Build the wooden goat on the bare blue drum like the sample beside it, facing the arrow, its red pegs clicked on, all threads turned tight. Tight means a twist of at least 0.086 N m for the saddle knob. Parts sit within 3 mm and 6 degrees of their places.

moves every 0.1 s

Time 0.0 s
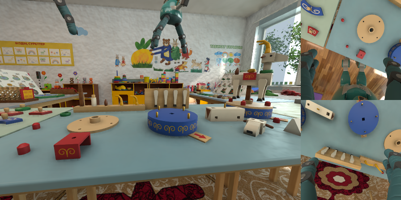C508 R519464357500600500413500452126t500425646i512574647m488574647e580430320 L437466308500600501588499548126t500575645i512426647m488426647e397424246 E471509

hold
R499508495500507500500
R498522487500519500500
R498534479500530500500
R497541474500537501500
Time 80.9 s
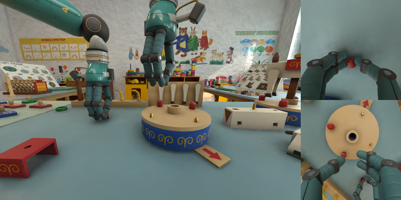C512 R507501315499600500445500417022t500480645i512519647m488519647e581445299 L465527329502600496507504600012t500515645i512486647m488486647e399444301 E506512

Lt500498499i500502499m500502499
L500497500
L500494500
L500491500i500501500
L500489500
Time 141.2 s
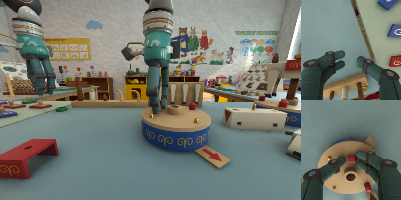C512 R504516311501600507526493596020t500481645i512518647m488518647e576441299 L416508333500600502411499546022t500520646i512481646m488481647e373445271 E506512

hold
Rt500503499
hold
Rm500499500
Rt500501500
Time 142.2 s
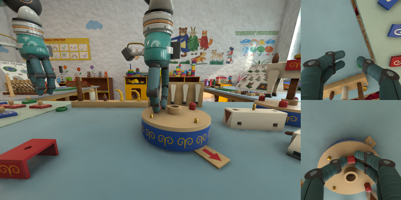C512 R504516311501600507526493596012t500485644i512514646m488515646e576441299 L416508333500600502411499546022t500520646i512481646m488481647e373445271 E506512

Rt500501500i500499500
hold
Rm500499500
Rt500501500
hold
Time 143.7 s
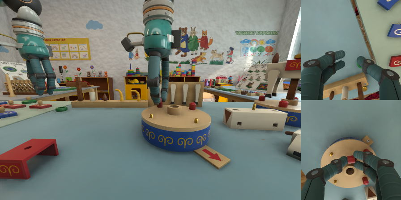C512 R504511311501600507526493596009t500486645i512513646m488513646e577438298 L416508333500600501411499546022t500520646i512481646m488481647e373445271 E506512

R500498500
R498496500500498500500
R489494500500491500500t500502500
R478495499500483500500
R467502499500475500500e472503506
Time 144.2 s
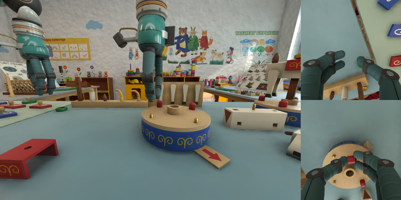C512 R499509311500600507513493599010t500486645i512513646m488513646e573438298 L416508333500600502411499546022t500520646i512481646m488481647e373445271 E506512

R459510499500469500500
R456514498500466500500
R457517498500465500500
R461521499501466500500
R467524499500469501500e470520503
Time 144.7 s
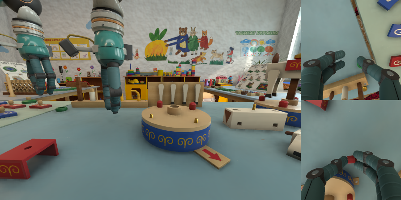C512 R476517310497600506452493587009t500486645i512513646m488513646e552447302 L416508333500600501411499546022t500520646i512481646m488481647e373445271 E506512

R477524499500477501500
R486521500501486501500
R494515500
R498508500500499500500
R500505500
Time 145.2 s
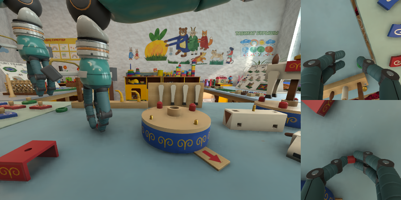C512 R464527310495600505432493573009t500486645i512513646m488513646e541454303 L412508333500600501411499546022t500520646i512481646m488481647e369444271 E506512

R501505500
hold
Ri500499500m500499500
Rt500501500
Rt500499500i500501500m500501500
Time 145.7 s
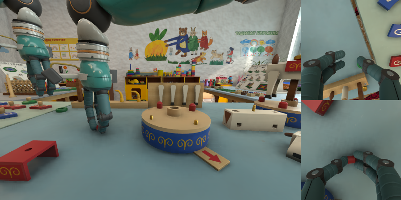C512 R464527310495600505433493573010t500487645i512513647m488514646e541454303 L412508333500600502411499546022t500520646i512481646m488481647e369444271 E506512

Rt500497500i500502500m500502500
Rt500496500i500504500m500504500
Rt500495501i500504500m500504500
Rt500495501
Rt500494501m500501500
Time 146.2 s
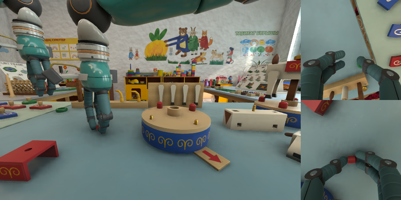C512 R465528310495600505433493574015t500485644i512517647m488518646e541454303 L412508333500600502411499546022t500520646i512481646m488481647e369444271 E506512

Rt500494501
Rt500494501
hold
R500497499t500495502
R500493499
R500489500t500499501
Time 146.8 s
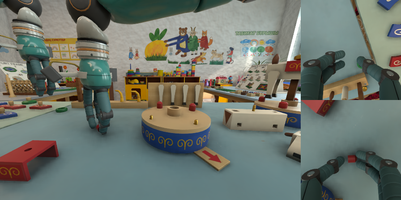C512 R465526310495600505433493574023t500478646i512518647m488518646e541454303 L412508333500600501411499546022t500520646i512481646m488481647e369444271 E506512

R500486500t500501500i500501500m500501500
R500484500t500502499
R500484500
R500490500
hold
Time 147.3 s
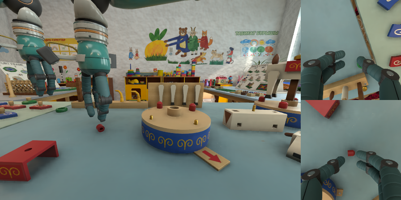C512 R465519309495600505433493574022t500480645i512519647m488519646e542450302 L412508333500600502411499546022t500520646i512481646m488481647e369444271 E506512

hold
R488496492i500501500e487496497
R474492483499499499500e473494493
R463491476e461494489
R457493472498500498500e455498485
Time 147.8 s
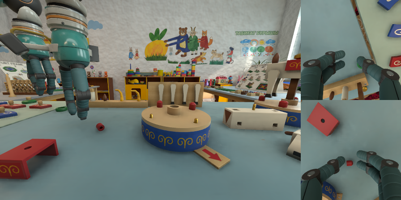C512 R459516303496600504432495573022t500480645i512520647m488519646e536448299 L416508333500600501411499546022t500520646i512481646m488481647e373445271 E506512

R454496469498500498500e452501481
R454500468498500499500e451504478
R457502471499500499500
R462505475499500499500
R475513483
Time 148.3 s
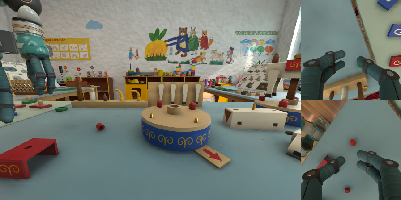C512 R436516287500600500432500573022t500480645i512520647m488519646e511451287 L416508333500600502411499546022t500520646i512481646m488481647e373445271 E506512

R488518492
R496512498
R499504499
R500500500500499500500
hold
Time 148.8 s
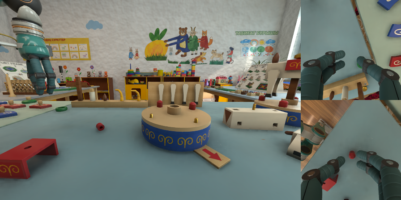C512 R432521284500600500431500573022t500480645i512520647m488519646e507454285 L416508333500600502411499546022t500520646i512481646m488481647e373445271 E506512

hold
R501506501
R501512501
R500514500t500503499i500497499m500498499
R500512500t500503500i500497500m500497500
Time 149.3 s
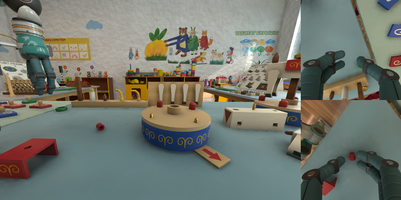C512 R433525285500600500431500573022t500480645i512519647m488519646e507457285 L416508333500600501411499546022t500520646i512481646m488481647e373445271 E506512

R500507500t500504500i500495500m500496500
Rt500503501
Rt500504500i500495500m500496500
Rt500501500i500499500m500499500
Rt500503499i500497499m500498499
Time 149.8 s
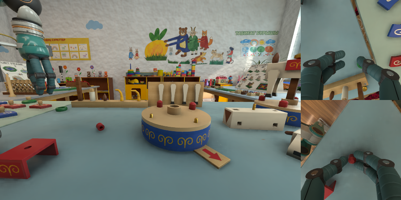C512 R433527285500600500431500573011t500485645i512514647m488514646e507458286 L416508333500600502411499546022t500520646i512481646m488481647e373445271 E506512

Rt500501500i500499500m500500501
Rt500503499i500498499m500498499
R500498500m500499500
R500489500m500498499
R503480500i500498500e502485500
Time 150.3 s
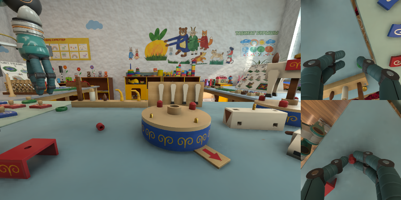C512 R433524285500600500431500573009t500487645i512513646m488513646e507457285 L416508333500600501411499546022t500520646i512481646m488481647e373445271 E506512

R515475503
R530473507
R545475511499500500500
R555479513e554480524
R561486514
